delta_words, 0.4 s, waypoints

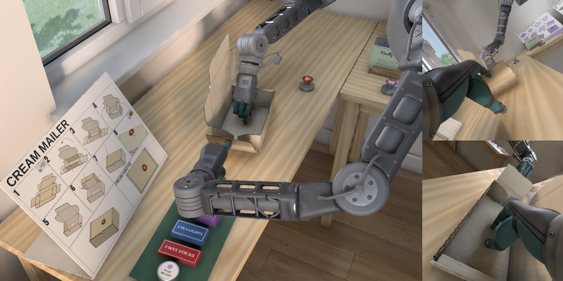R 93 856 1089, -1 100 -1, -29 -1 -96, 15, tips 15 25 124, 15 68 125, 6 43 74, -10 41 66. L 13 811 831, 19 79 59, -22 62 -76, 52, tips 21 -7 127, 19 -105 124, 6 -42 72, -10 -39 63. Base. Camera 873, -2 66 75, 100 2 0

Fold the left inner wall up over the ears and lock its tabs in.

R right 12 down 16 tipright 1 open 1t510499501i500500500m500500500r500500500 L right 3 down 1 near 1 tipaway 0 open 19t494519496i495499500m500499502r500498503 B500500500
